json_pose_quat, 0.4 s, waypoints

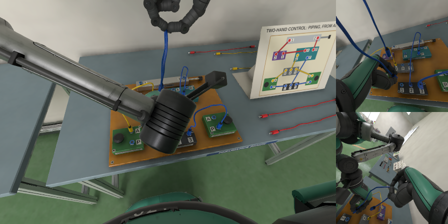R 370 -62 1198, 0 39 -92, 1 92 39, 0, tips 18 39 107, 19 52 108, 6 45 62, -10 43 56, -22 41 51. L 337 -59 984, 13 -25 -96, -92 -39 -2, 4, tips 15 -35 124, 24 -53 126, 6 -55 125, -10 -41 57, -21 -41 52. Base. Head -11 49. Camera 115 -16 1318, 57 -13 -81, -20 -98 2
{"right": {"position": [0.370, -0.062, 1.198], "rotation": [0.000, -0.003, -0.980, -0.200], "gripper": 0.000, "thumb": [0.018, 0.039, 0.107], "index": [0.019, 0.052, 0.108], "middle": [0.006, 0.045, 0.062], "ring": [-0.010, 0.043, 0.056], "little": [-0.022, 0.041, 0.051]}, "left": {"position": [0.337, -0.059, 0.984], "rotation": [0.069, 0.824, -0.548, 0.123], "gripper": 0.004, "thumb": [0.015, -0.035, 0.124], "index": [0.024, -0.053, 0.126], "middle": [0.006, -0.055, 0.125], "ring": [-0.010, -0.041, 0.057], "little": [-0.021, -0.041, 0.052]}, "base": [0.000, 0.000, 0.000], "head": [-0.199, 0.852]}

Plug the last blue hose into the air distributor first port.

{"right": {"position": [0.370, -0.062, 1.133], "rotation": [-0.002, -0.008, -0.978, -0.206], "thumb": [0.018, 0.046, 0.103], "index": [0.020, 0.046, 0.104], "middle": [0.006, 0.045, 0.063], "ring": [-0.010, 0.044, 0.055], "little": [-0.021, 0.041, 0.051]}, "left": {"position": [0.337, -0.059, 0.919], "rotation": [0.075, 0.798, -0.588, 0.110], "gripper": 0.000, "thumb": [0.017, -0.051, 0.119], "index": [0.022, -0.044, 0.122], "middle": [0.006, -0.047, 0.121], "ring": [-0.010, -0.042, 0.056], "little": [-0.021, -0.042, 0.051]}, "base": [-0.001, 0.000, 0.000]}
